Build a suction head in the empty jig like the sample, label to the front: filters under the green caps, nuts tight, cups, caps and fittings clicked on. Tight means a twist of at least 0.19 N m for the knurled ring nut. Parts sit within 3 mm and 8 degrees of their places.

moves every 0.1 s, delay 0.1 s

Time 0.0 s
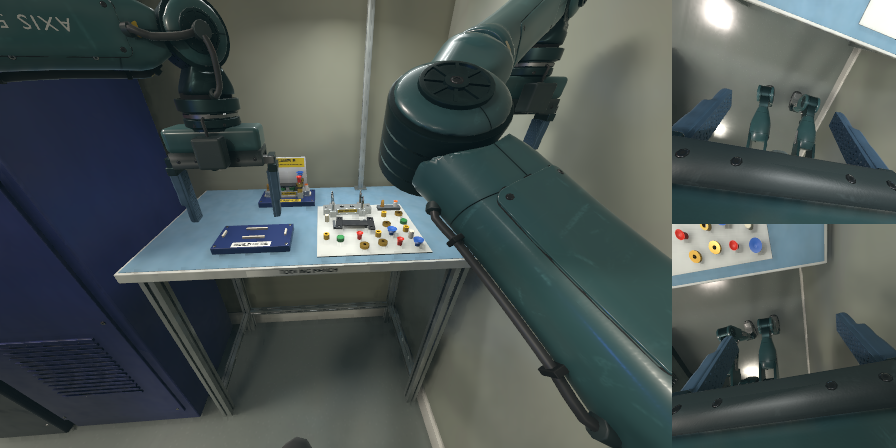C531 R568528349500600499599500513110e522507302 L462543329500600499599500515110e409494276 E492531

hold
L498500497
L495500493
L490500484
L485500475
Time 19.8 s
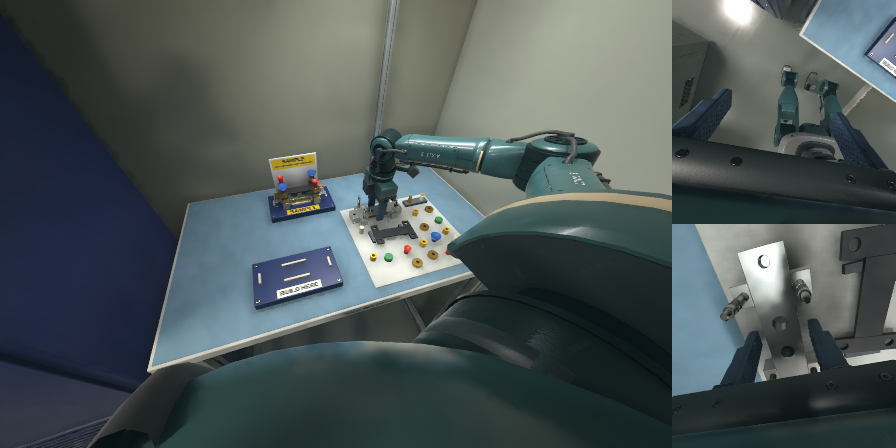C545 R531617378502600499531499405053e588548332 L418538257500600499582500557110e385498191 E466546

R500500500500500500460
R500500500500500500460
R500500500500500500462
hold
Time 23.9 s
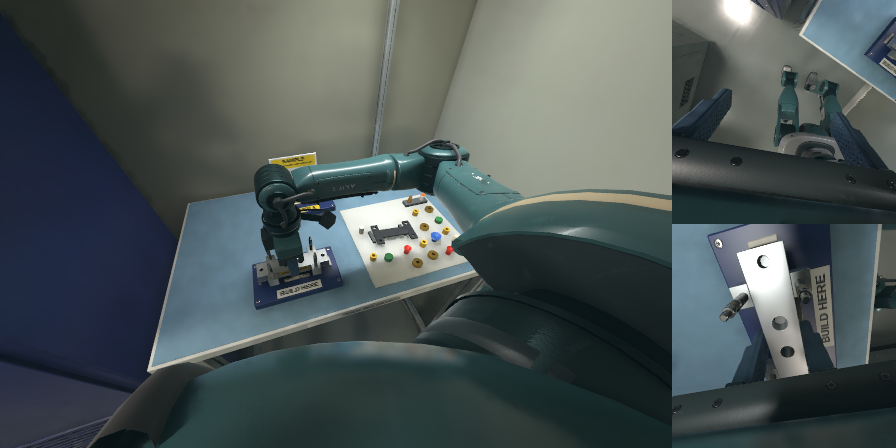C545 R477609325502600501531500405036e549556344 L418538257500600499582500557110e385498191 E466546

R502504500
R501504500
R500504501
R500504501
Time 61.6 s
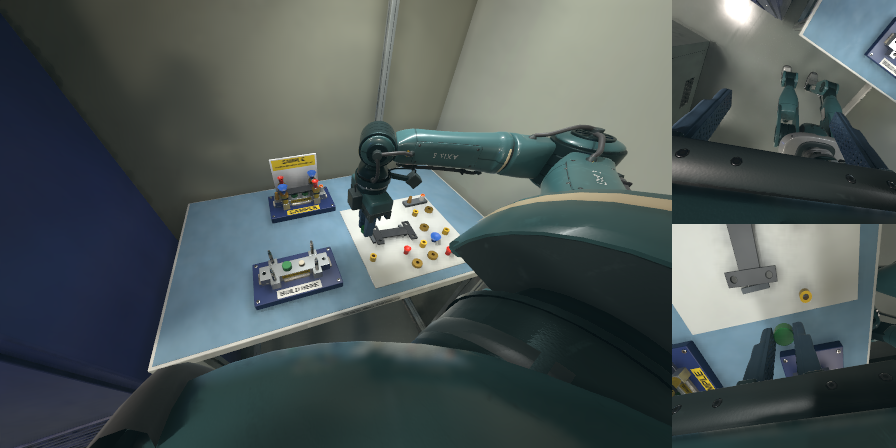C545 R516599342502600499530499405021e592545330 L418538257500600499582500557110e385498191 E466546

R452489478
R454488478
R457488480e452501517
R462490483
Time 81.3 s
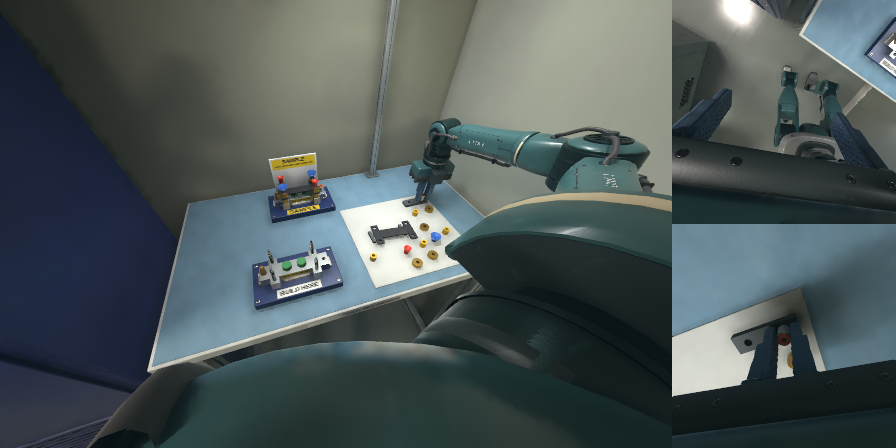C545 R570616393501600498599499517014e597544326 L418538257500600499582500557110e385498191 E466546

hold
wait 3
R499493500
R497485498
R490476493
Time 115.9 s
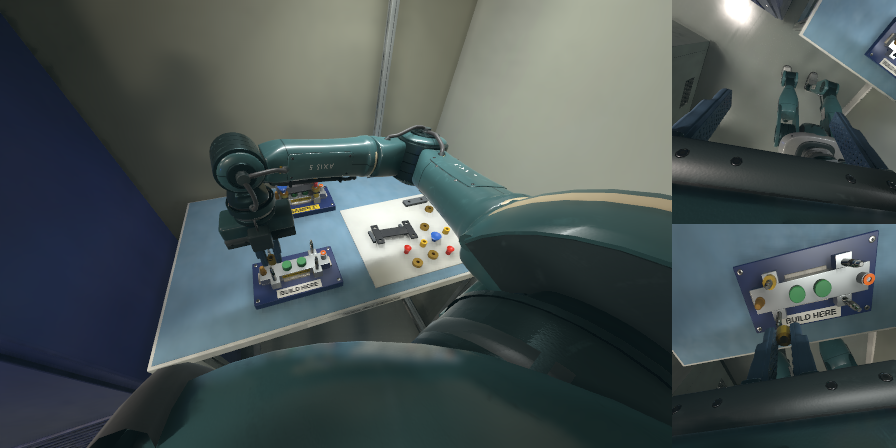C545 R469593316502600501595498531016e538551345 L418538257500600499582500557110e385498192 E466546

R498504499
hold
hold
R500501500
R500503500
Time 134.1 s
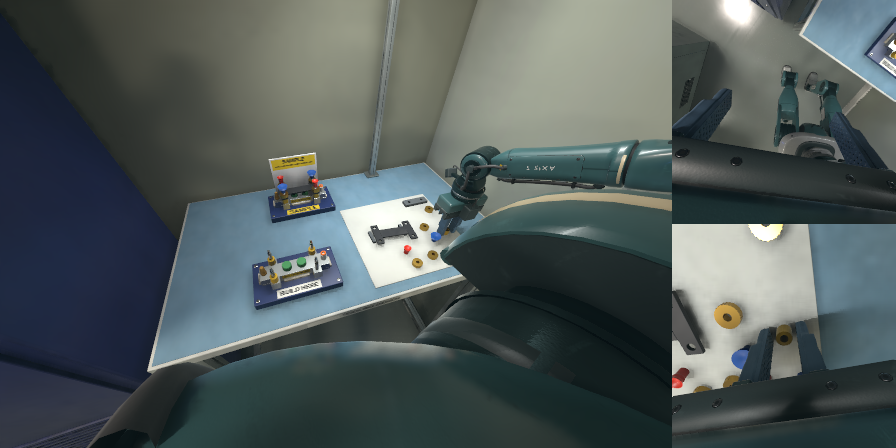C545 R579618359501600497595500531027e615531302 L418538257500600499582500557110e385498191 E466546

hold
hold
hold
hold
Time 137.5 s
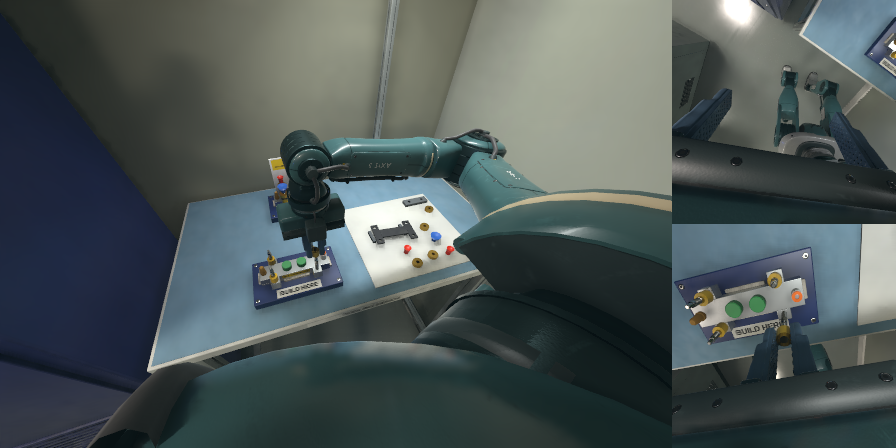C545 R491595323502600501595498531016e562551343 L418538257500600499582500557110e385498192 E466546

R500503500
R500505500
R500506500
R500505500
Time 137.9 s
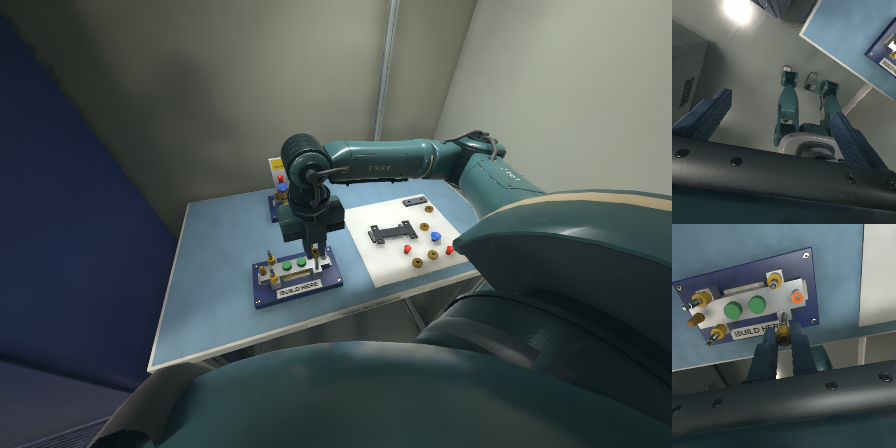C545 R491596323502600501595498531016e562552343 L418538257500600499582500557110e385498191 E466546

R500505500
R500505500
R500505500
R500506500
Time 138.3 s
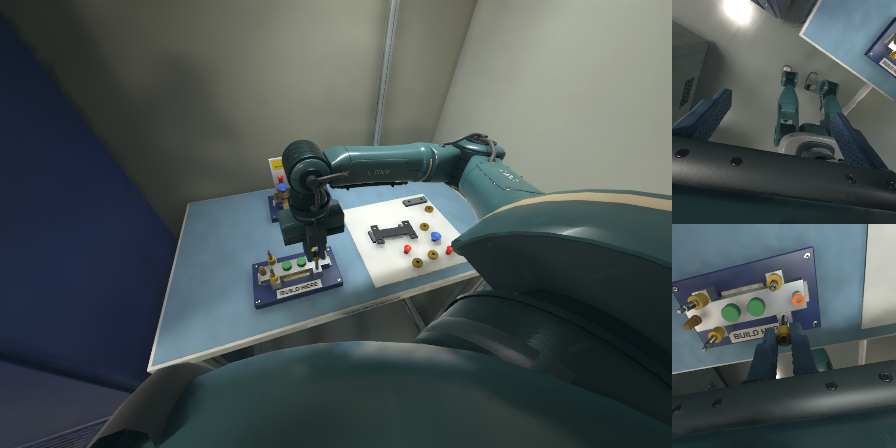C545 R491598323502600500595498531016e562553343 L418538257500600499582500557110e385498191 E466546

R500506500
R500505500
R500505500
R500505500
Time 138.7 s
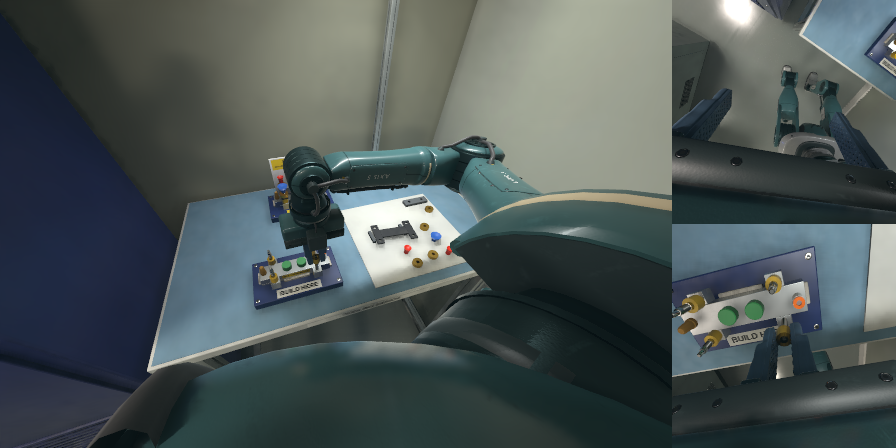C545 R491601323502600500595498531016e562554343 L418538257500600499582500557110e385498191 E466546

R500505500
R500505500
R500505500
R500505500
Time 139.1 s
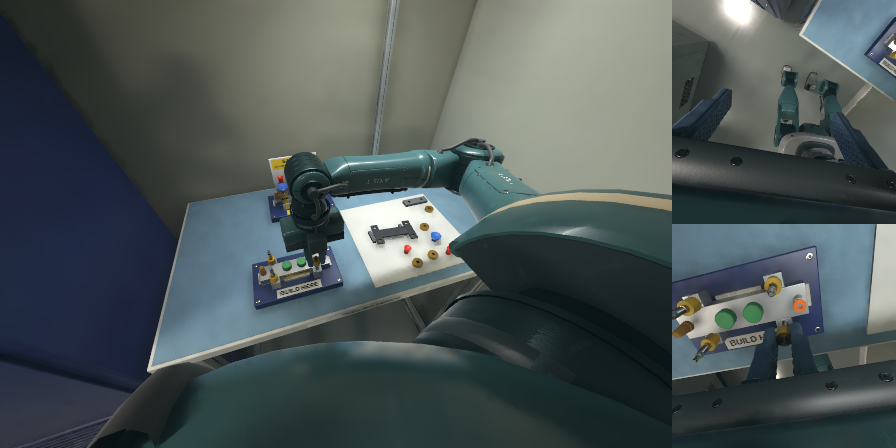C545 R491603323502600500595498531016e562555342 L418538257500600499582500557110e385498192 E466546

R500507500
R500509500
R500506500
R500505500
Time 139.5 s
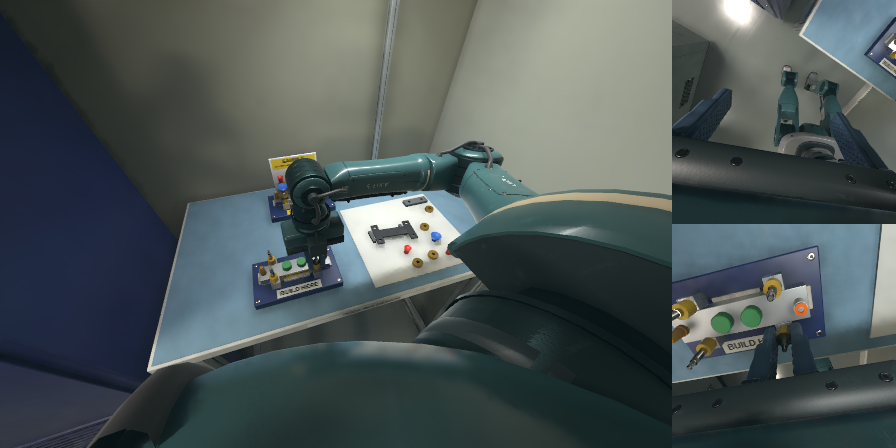C545 R491606323502600500595498531016e563556342 L418538257500600499582500557110e385498191 E466546

R500505501
R500505501
R500505500
R500504500
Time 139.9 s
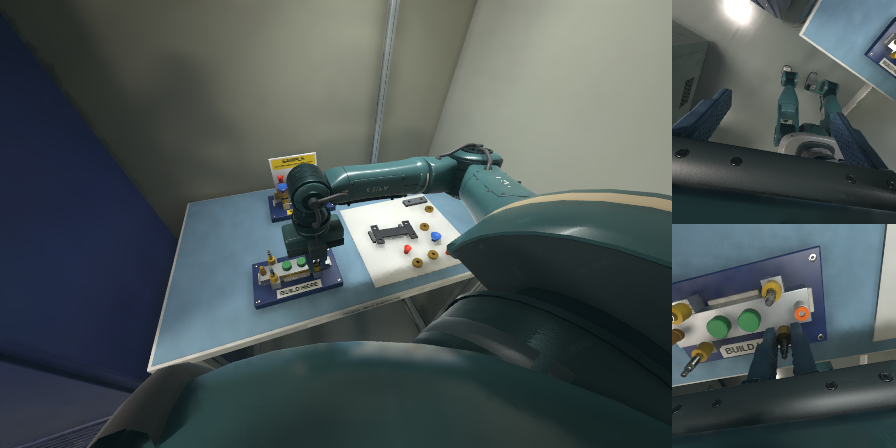C545 R491608323502600500595498531016e563557342 L418538257500600499582500557110e385498191 E466546

hold
hold
hold
R500500500
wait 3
R500500500500500500510
R500500500500500500508
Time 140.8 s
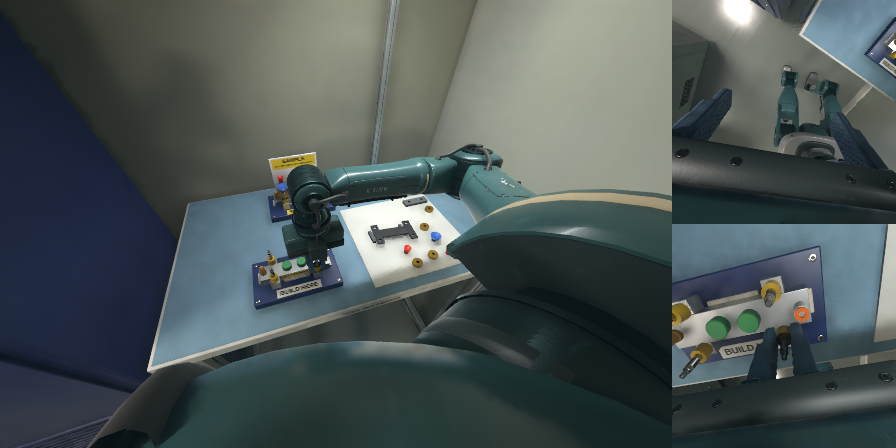C545 R491608323502600500595498531016e563557342 L418538257500600499582500557110e385498192 E466546

hold
hold
R500498500
R500492500
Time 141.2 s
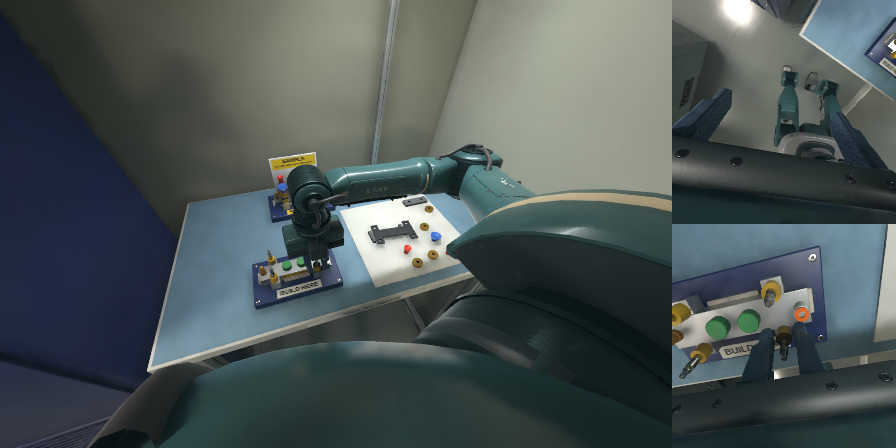C545 R491608323502600500595498531024e563557342 L418538257500600499582500557110e385498191 E466546

R500483500
R501472500
R503468501500501500518
R506473504500503500500
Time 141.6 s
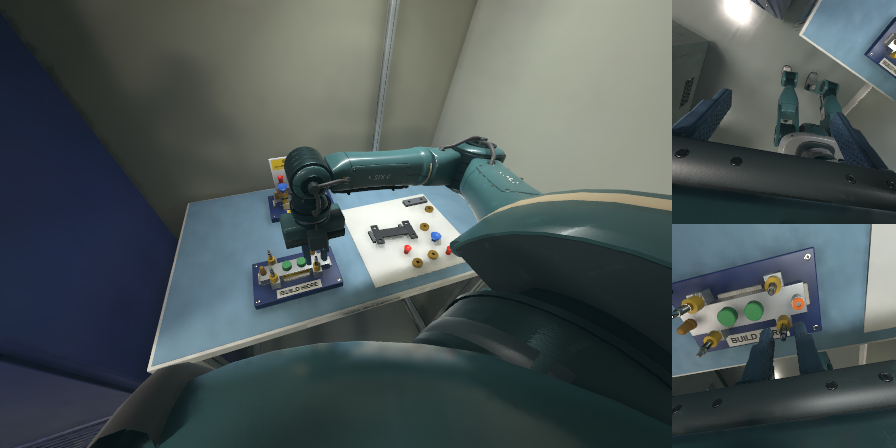C545 R491599323502600501595498531025e563554342 L418538257500600499582500557110e385498191 E466546

R510483507500508500500
R515495510500514500500
R521505514500521500500
R529510519500527500500
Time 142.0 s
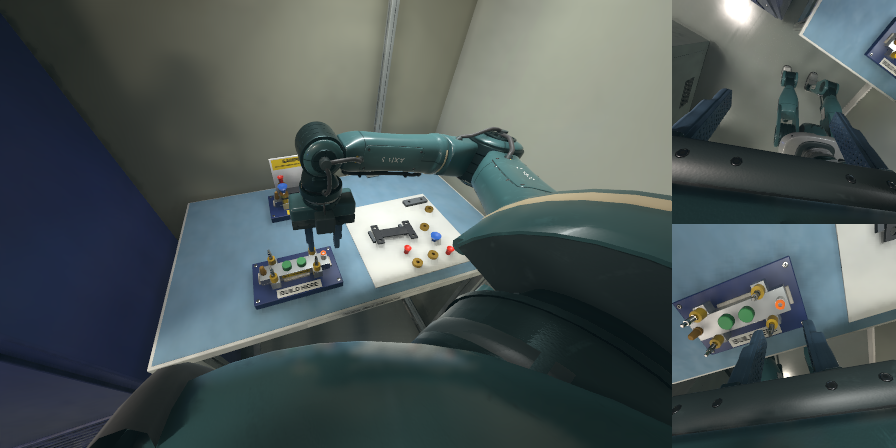C545 R496593327502600501599498515042e567550342 L418538257500600499582500557110e385498192 E466546

R534512523499530500500
R536513525500532500500
R537512526500532499500
R538511525500532499500
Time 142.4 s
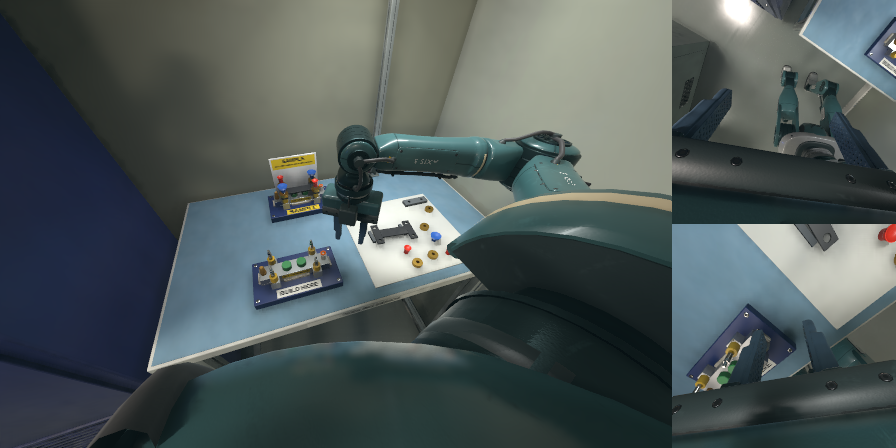C545 R511599337502600500595498468042e584549335 L418538257500600499582500557110e385498191 E466546

R538511525501532500500
R538512526501532500500
R536511524500532500500
R533510522500533500500
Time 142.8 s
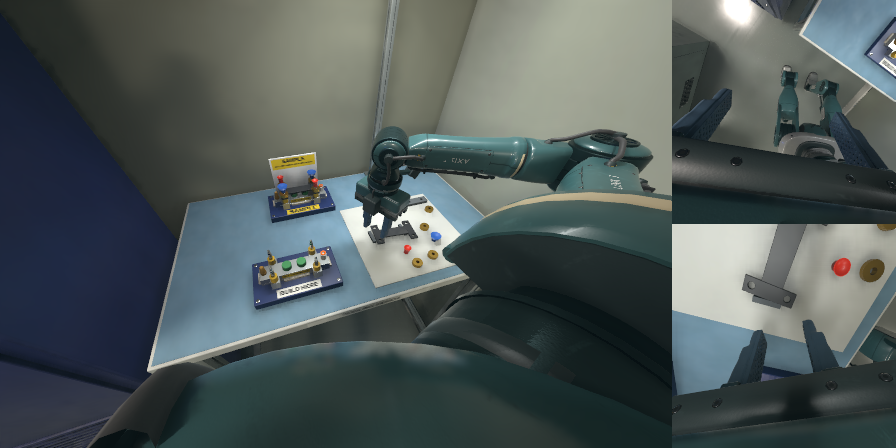C545 R528604348502600499568498427042e597545326 L418538257500600499582500557110e385498192 E466546

R527508518500530500500
R522507515500526500500
R517505512500520500500
R512503507500513500500
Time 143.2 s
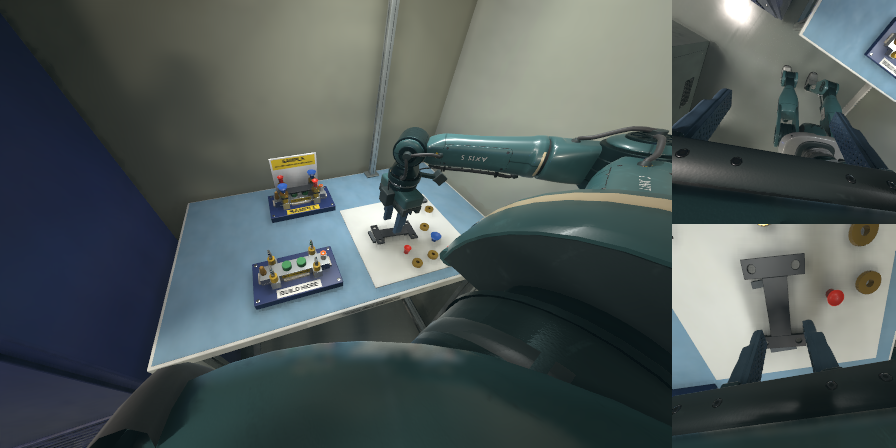C545 R539608356502600498530498405042e603541320 L418538257500600499582500557110e385498191 E466546

R506502504500507500500
R502501502501503500500
R500500500
hold
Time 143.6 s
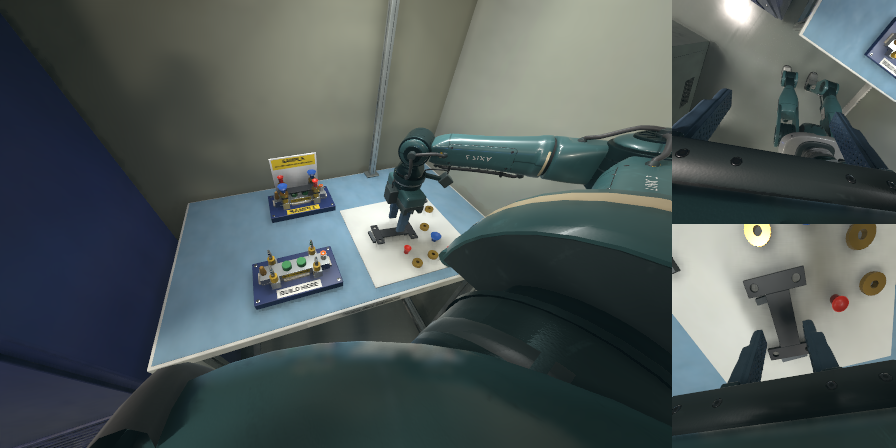C545 R542608357501600499521498402042e604540319 L418538257500600499582500557110e385498191 E466546

hold
R500506500
R500513500
R500517500
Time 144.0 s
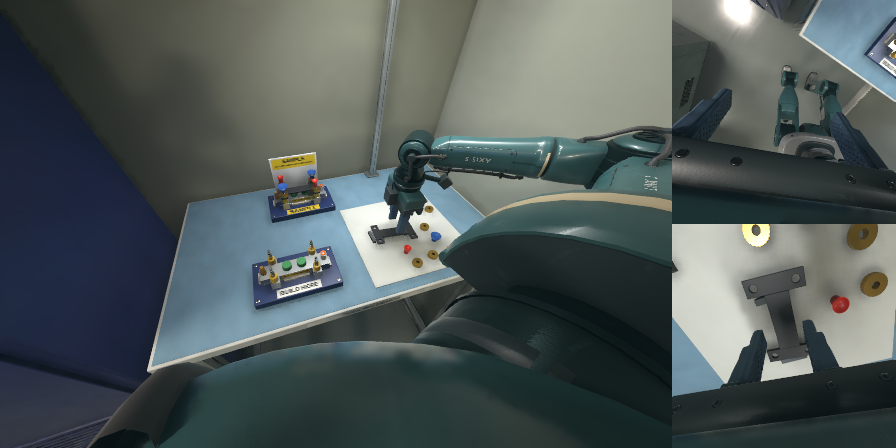C545 R542610357501600499521499402042e604541319 L418538257500600499582500557110e385498192 E466546

R500517500
R499513500
R500508500
hold
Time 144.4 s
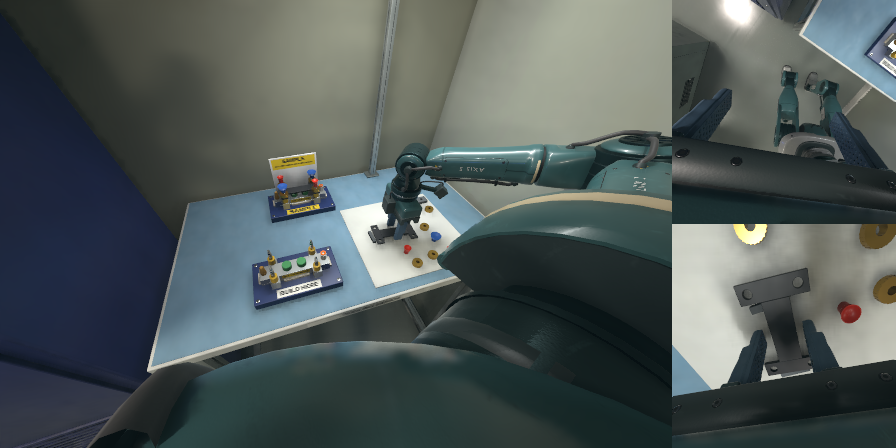C545 R541616357501600499521498402042e603542320 L418538257500600499582500557110e385498191 E466546

hold
R500500500499501500460
R499500500499500500460
R499500500500500500460
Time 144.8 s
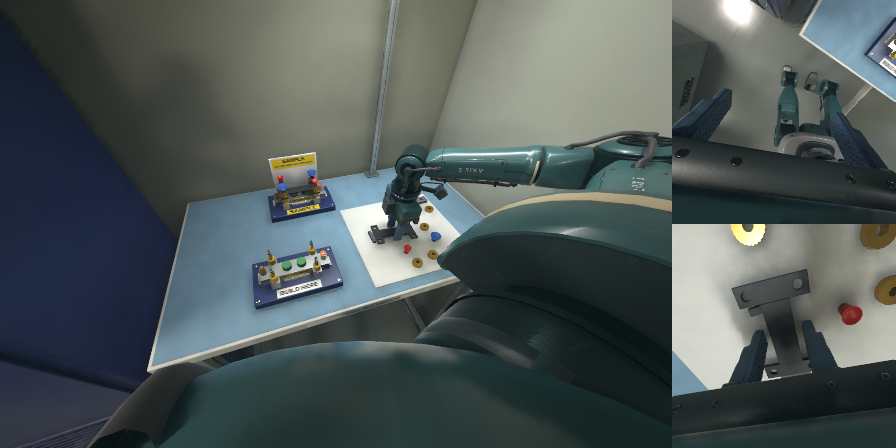C545 R542617357502600498520498402036e603542320 L418538257500600499582500557110e385498192 E466546

hold
hold
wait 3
R500494500
R499486499
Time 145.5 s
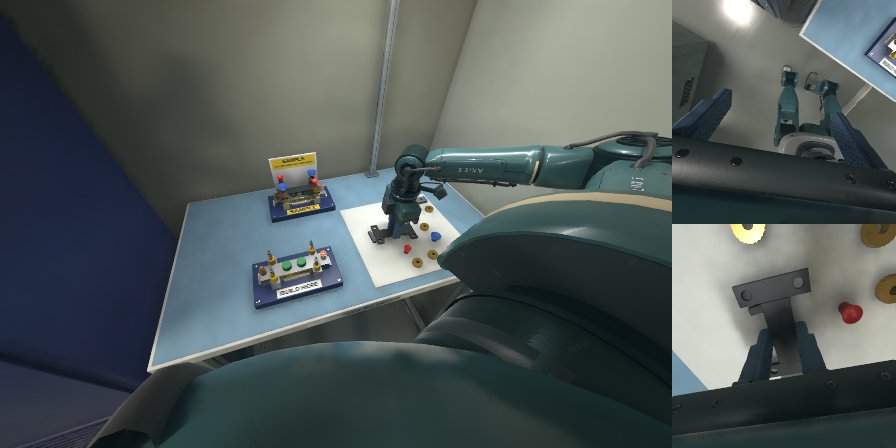C545 R541617357501600498520498402027e603542320 L418538257500600499582500557110e385498191 E466546

R493477496
R487471493
R476472488500499500500
R467477484
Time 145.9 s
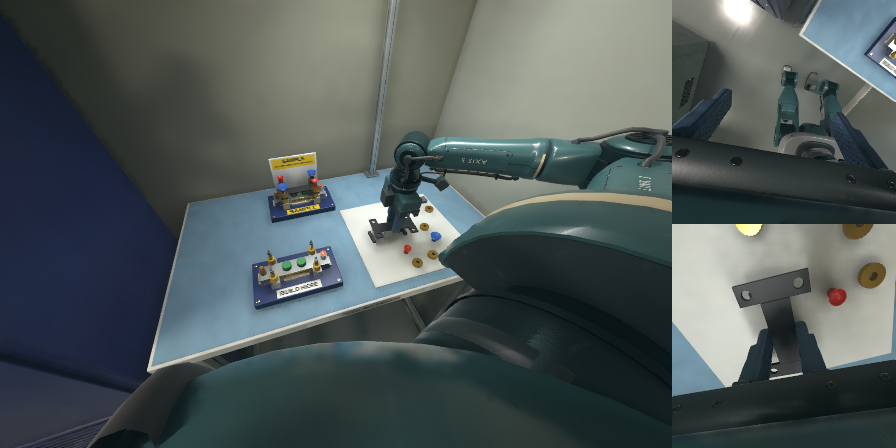C545 R538608356501600499520498402027e603541320 L418538257500600499582500557110e385498192 E466546

R461483481500498500500e479508520
R457487479e473509523
R456488478499498500500e469511524
R456489478499497500500e465510524
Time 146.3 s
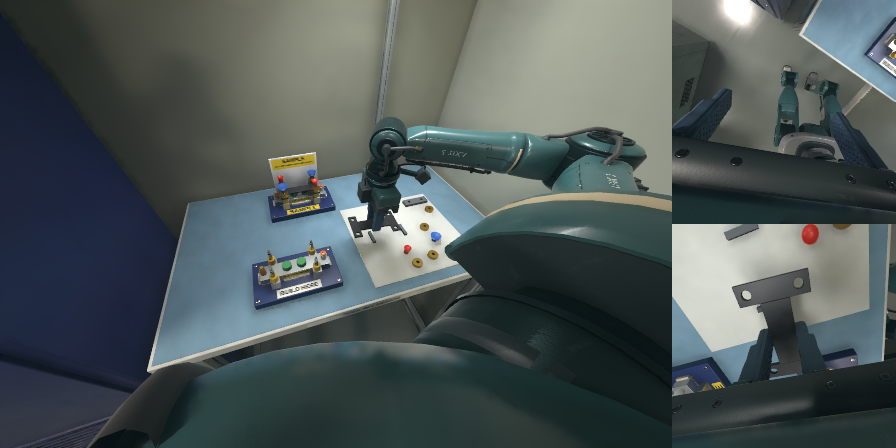C545 R522599348502600499523499403027e594545328 L418538257500600499582500557110e385498192 E466546

R456490478500497500500
R455491477500498500500
R455494477500498500500
R455496478500498500500
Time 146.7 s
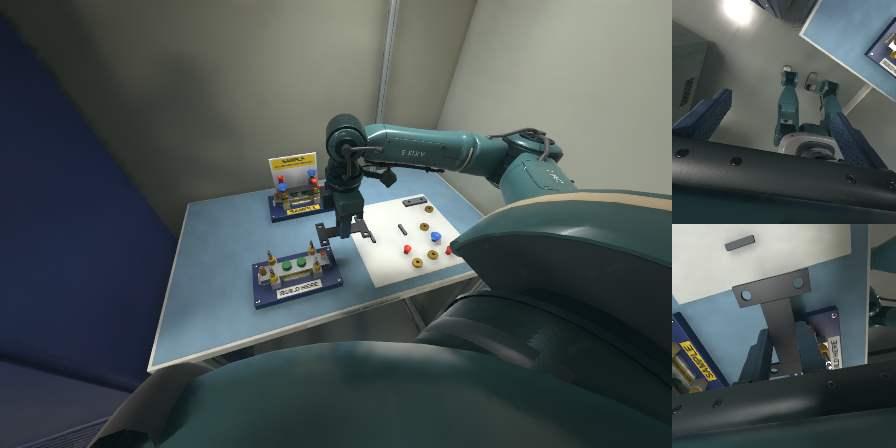C545 R503595338502600500527499404027e576550339 L418538257500600499582500557110e385498191 E466546

R458497480500498501500
R463498481500498501500
R469500484500498500500
R476503488500498500500
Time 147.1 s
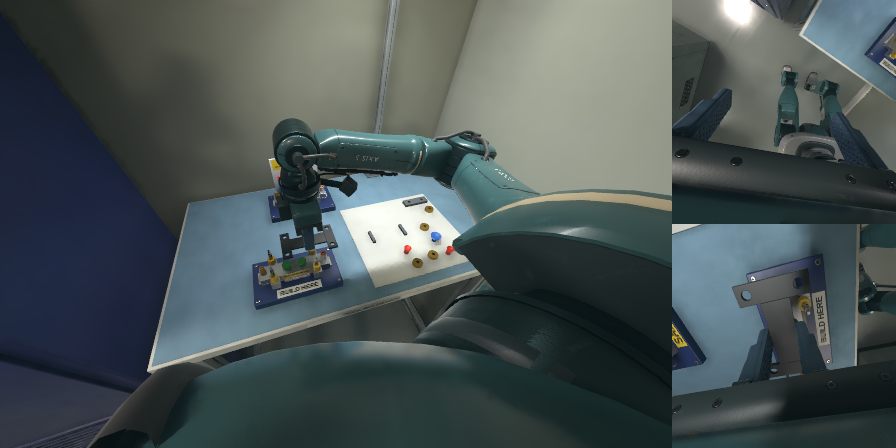C545 R484593329502600500530500404027e556553344 L418538257500600499582500557110e385498192 E466546

R486506493
R495506498500499501500
R499504499
hold
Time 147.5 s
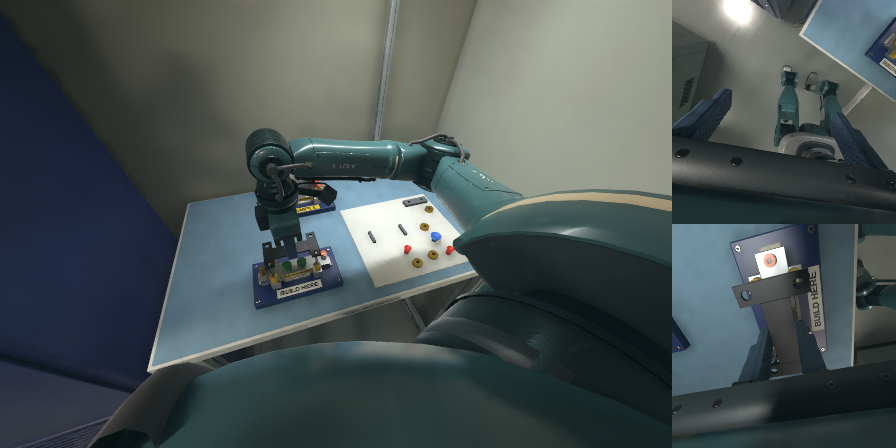C545 R477595325502600500532500405027e548554344 L418538257500600499582500557110e385498191 E466546

hold
hold
R500501500
R500503500
R500504500
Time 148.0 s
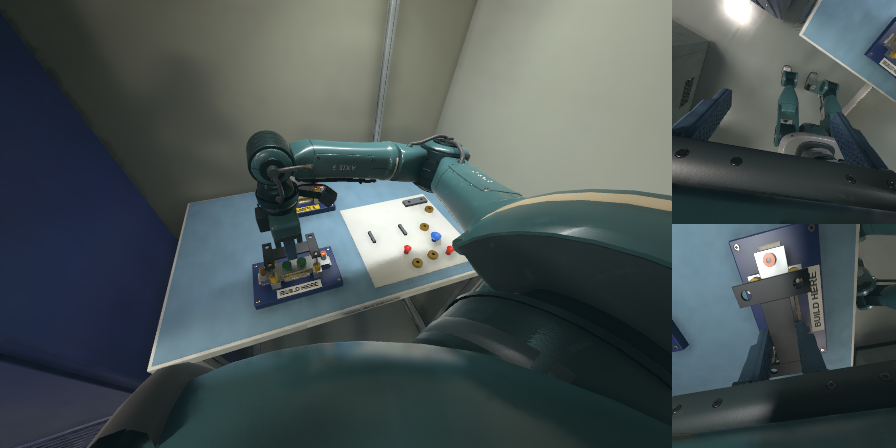C545 R477596325502600500532500405027e548555344 L418538257500600499582500557110e385498191 E466546

R500505500
R500505500
R500505500
R500505500
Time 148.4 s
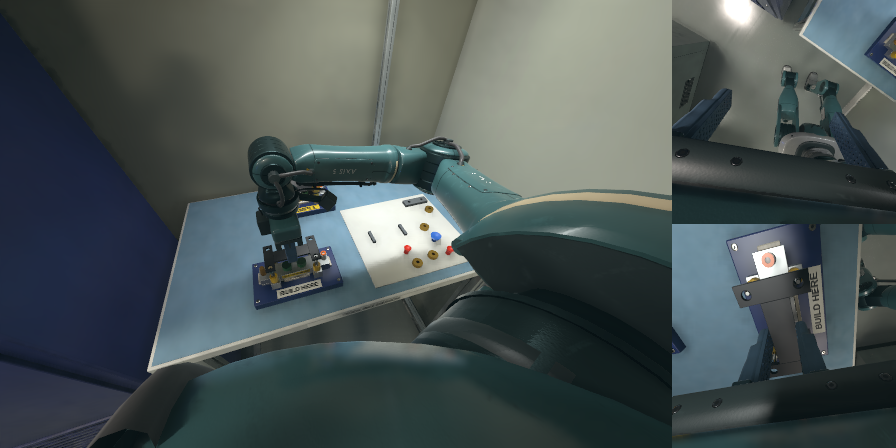C545 R477598325502600500532500405027e549556344 L418538257500600499582500557110e385498191 E466546

R500505500
R500505500
R500505500
R500505500
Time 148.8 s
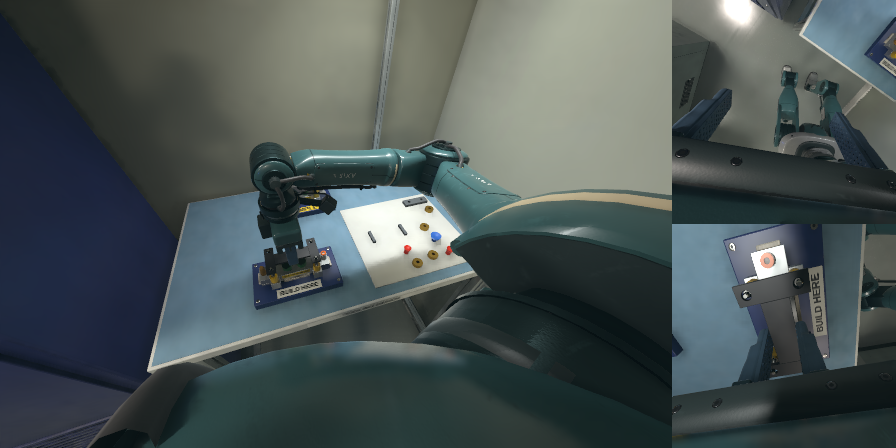C545 R477600325502600500532500405027e549557344 L418538257500600499582500557110e385498191 E466546

R500505500
R500505500
R500505500
R500505500
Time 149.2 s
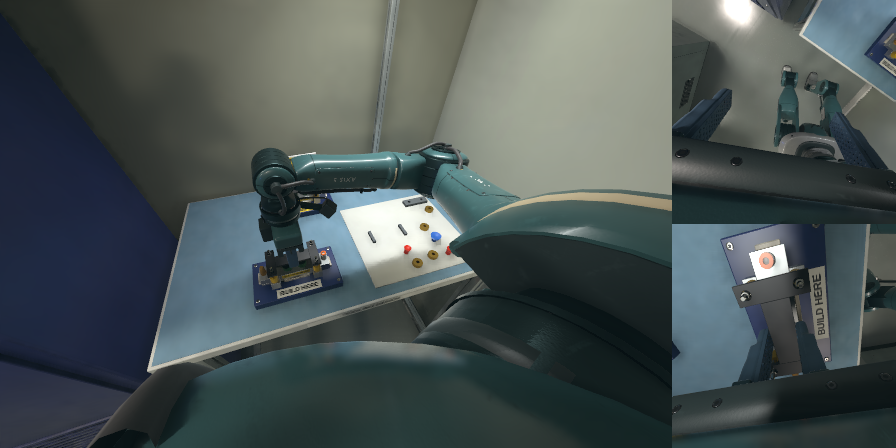C545 R477603325502600500532500405027e549558343 L418538257500600499582500557110e385498191 E466546

R500504500
R500504500
R500505500
R500504500
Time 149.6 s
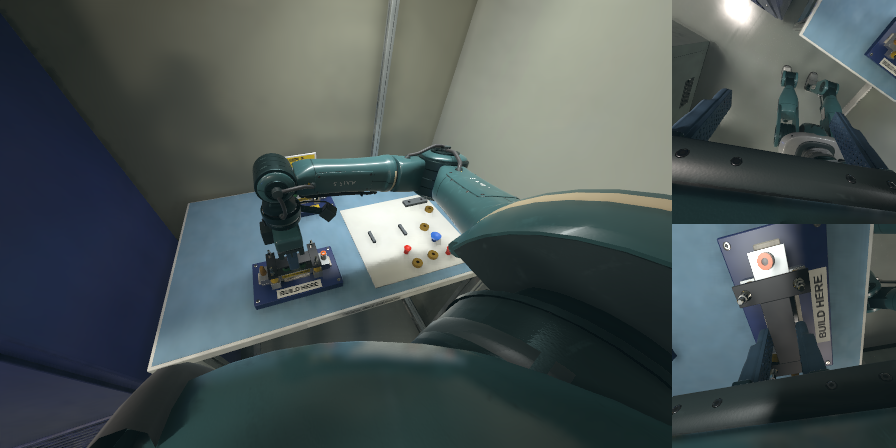C545 R477605325502600500532500405027e549559343 L418538257500600499582500557110e385498191 E466546

hold
hold
R500500500
hold
hold
hold
R500500500500500500513
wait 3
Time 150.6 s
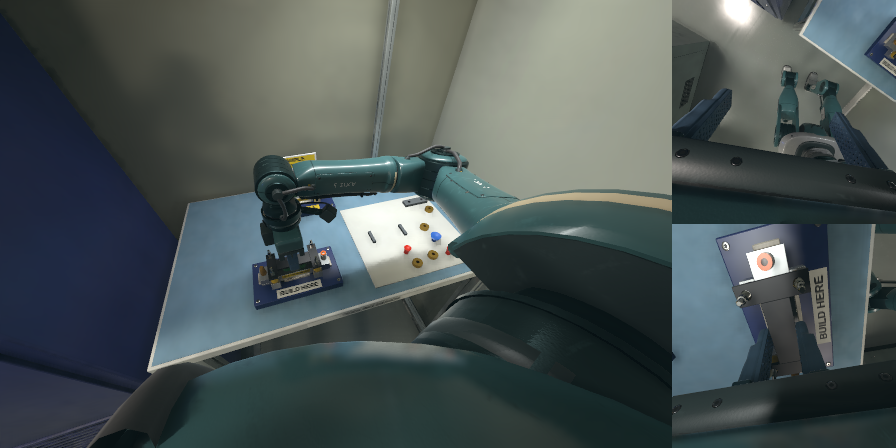C545 R477605325502600500532500405027e549559343 L418538257500600499582500557110e385498192 E466546

hold
hold
hold
hold
R500498500
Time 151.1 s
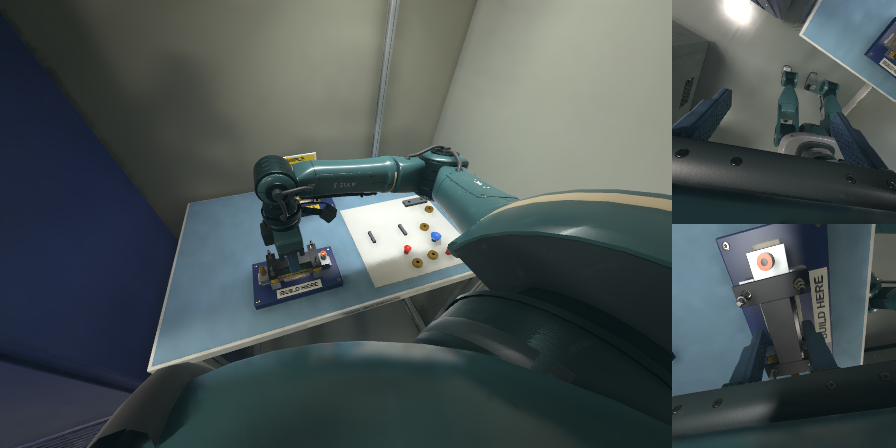C545 R477605325502600500532500405040e549559343 L418538257500600499582500557110e385498191 E466546

R500493500
R500487500500499500495
R500479500500498500500
R504478499500494500500
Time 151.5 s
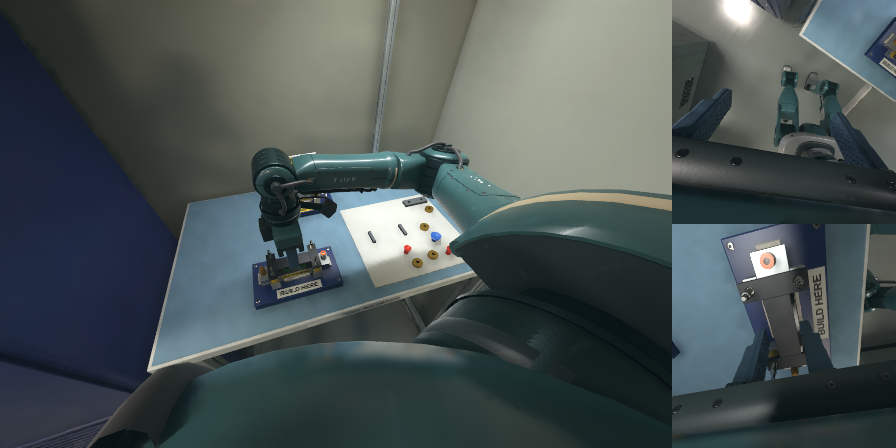C545 R477601325502600500533500406035e549557343 L418538257500600499582500557110e385498191 E466546

R510484500500489500500
R520492502500484500500
R532497504500478500500
R542500504500475500500
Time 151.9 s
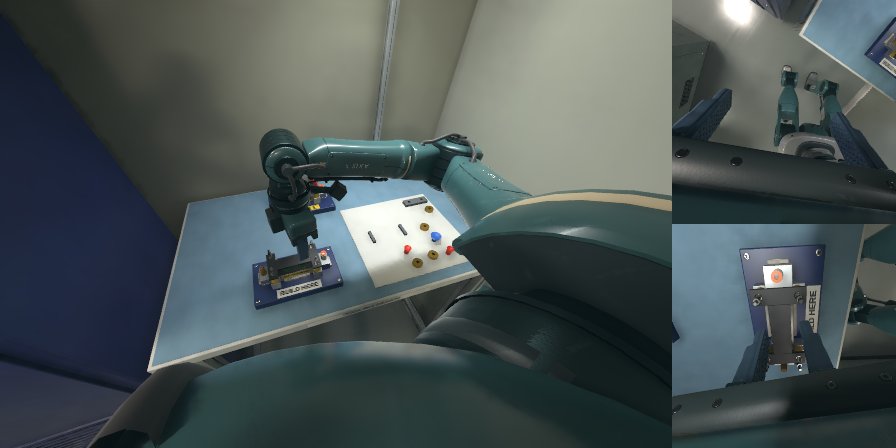C545 R484595326501600500551500414035e553554344 L418538257500600499582500557110e385498191 E466546

R548503504500473500500
R550506505500473500500
R551509505500472500500
R550511505500472500500
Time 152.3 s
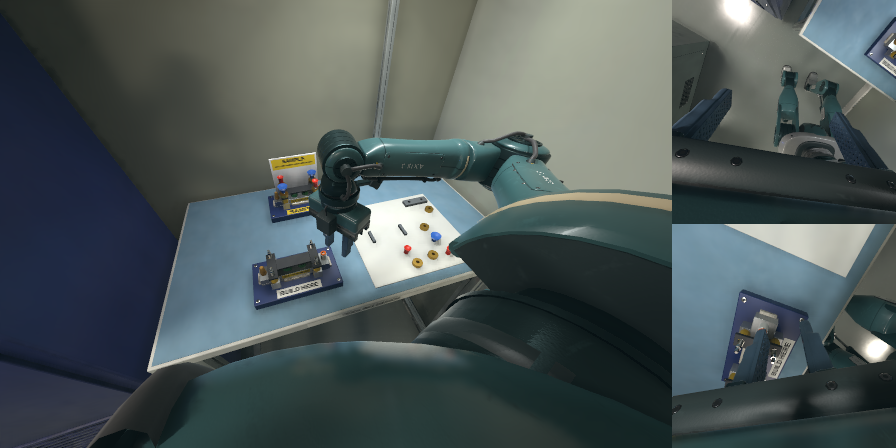C545 R505597328501600500581499441035e576551338 L418538257500600499582500557110e385498191 E466546

R550513505500472500500
R550514505500472500500
R550514505501472499500
R548514505501472499500
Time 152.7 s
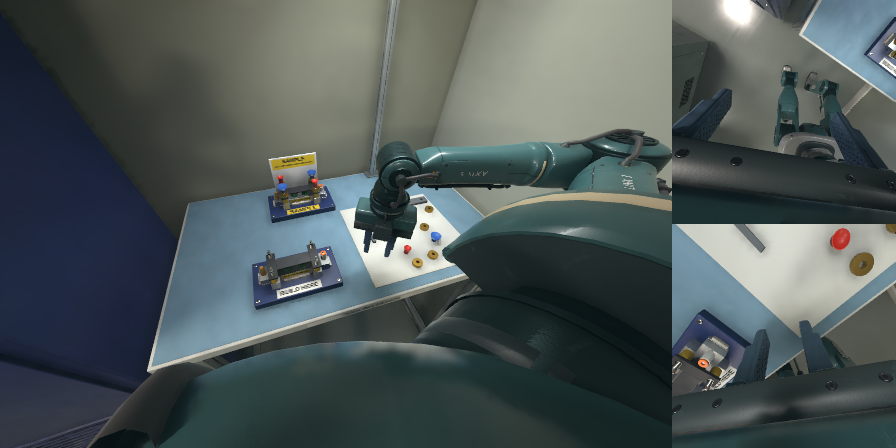C545 R527603330500600499598500480035e600543323 L418538257500600499582500557110e385498191 E466546

R545513504500472499500
R540511504500475499500
R534509503500479499500
R525507502500483499500
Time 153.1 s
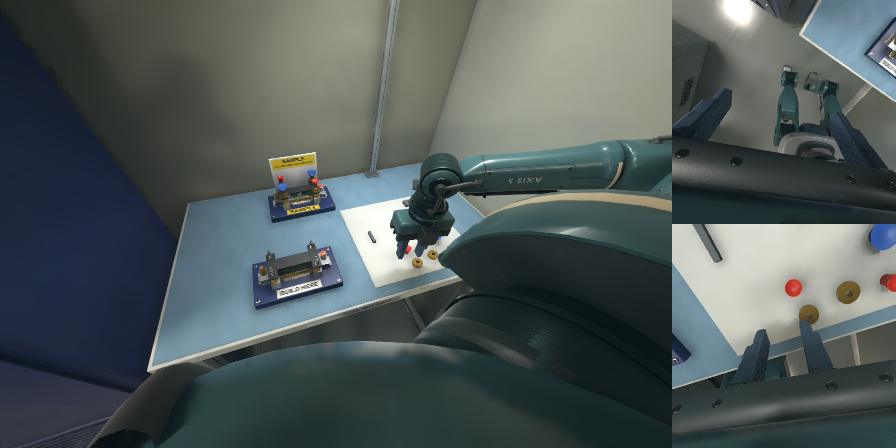C545 R546608331501600499598500519035e612532307 L418538257500600499582500557110e385498191 E466546

R516505502500489499500
R509503502500494499500
Re503503497
R501500500
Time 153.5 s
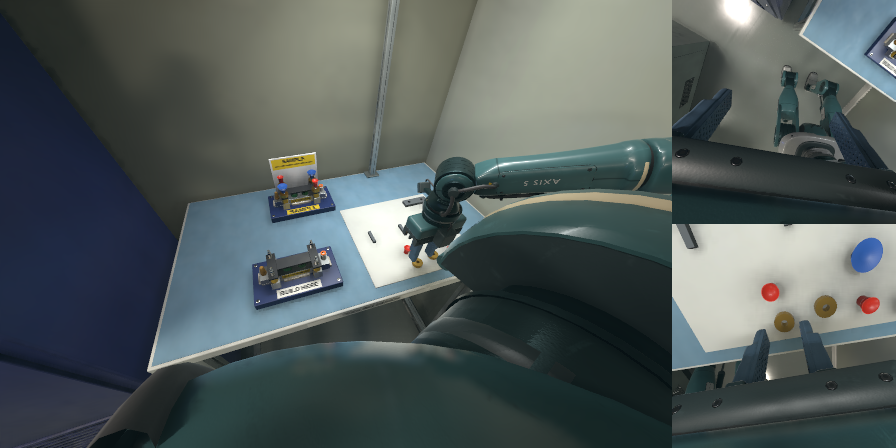C545 R552610332502600498594499534035e615528302 L418538257500600499582500557110e385498191 E466546

R500500500500500500500
hold
R499502500
R499507500
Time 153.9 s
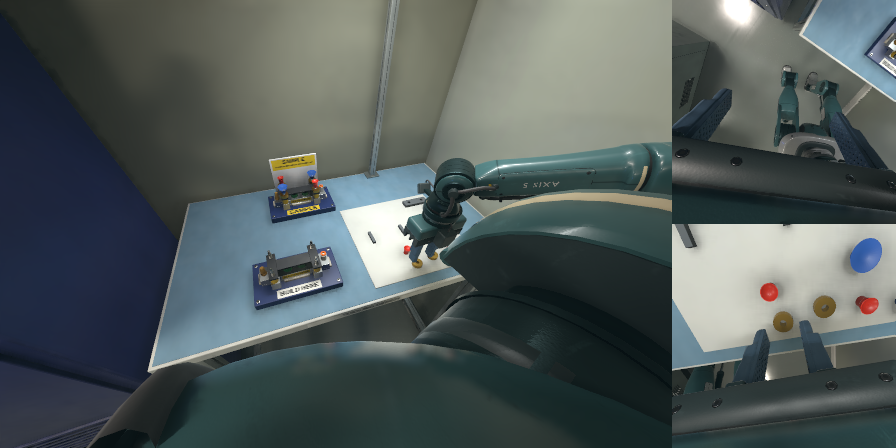C545 R552611332502600498594499534035e615529301 L418538257500600499582500557110e385498191 E466546

R500513500
R500516501
R500515501
R500511500
